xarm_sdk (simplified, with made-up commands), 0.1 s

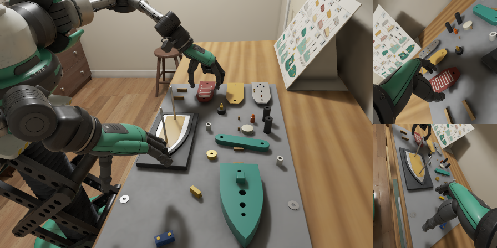R 427 -196 95, 0 0 -100, 68 74 0, 96, tips 15 -12 123, 21 106 124, 4 106 125, -13 107 122, -28 104 102. L 513 240 48, 1 4 -100, -100 1 -1, 69, tips 15 -5 125, 23 -88 125, 6 -89 125, -10 -40 66, -22 -39 60. Base. Camera 615 -492 442, -19 78 -60, 98 18 -9
right.set_servo_cartesian([427.1, -196.0, 95.0, 179.9, 0.1, 137.5])
right.set_gripper_position(850)
right.move_thumb(15.0, -12.1, 123.1)
right.move_index(21.1, 105.7, 124.2)
right.move_middle(4.0, 106.3, 125.3)
right.move_ring(-12.5, 106.7, 121.6)
right.move_little(-28.1, 104.4, 102.2)
left.set_servo_cartesian([512.8, 239.9, 48.1, -179.6, 2.2, -90.5])
left.set_gripper_position(609)
left.move_thumb(15.4, -4.9, 124.7)
left.move_index(23.5, -88.3, 125.3)
left.move_middle(6.1, -89.0, 125.5)
left.move_ring(-9.9, -40.0, 66.0)
left.move_little(-21.6, -38.9, 60.1)
base.move(0.0, 0.0, 0.0)

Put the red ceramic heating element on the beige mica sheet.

right.set_servo_cartesian([427.3, -196.0, 94.8, 179.9, 0.1, 137.5])
right.move_thumb(14.9, -12.0, 123.1)
left.set_servo_cartesian([514.0, 239.5, 37.8, -179.6, 2.2, -90.5])
left.set_gripper_position(607)
left.move_thumb(15.4, -5.1, 124.7)
left.move_index(23.5, -88.6, 125.3)
left.move_middle(6.1, -88.8, 125.4)
left.move_ring(-9.9, -40.0, 65.8)
left.move_little(-21.4, -39.4, 60.7)
base.move(0.1, -0.1, 0.0)
